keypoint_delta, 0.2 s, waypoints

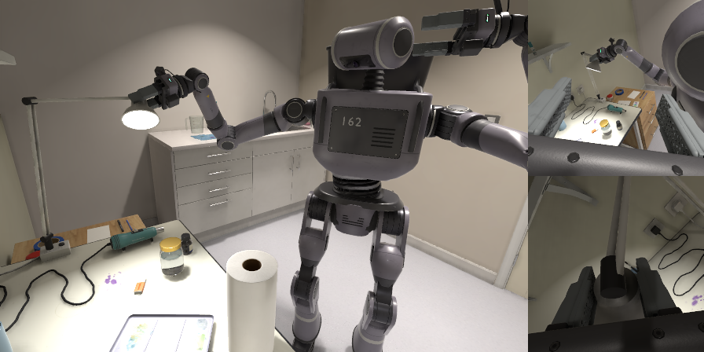R -362 73 799, -71 33 -63, -30 66 69, 45. L 370 -104 712, -94 7 33, 33 41 85, 94. Camera 566, 1 33 94, 100 -3 0

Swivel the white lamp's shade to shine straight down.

R503497497493522513493494509 L501500500
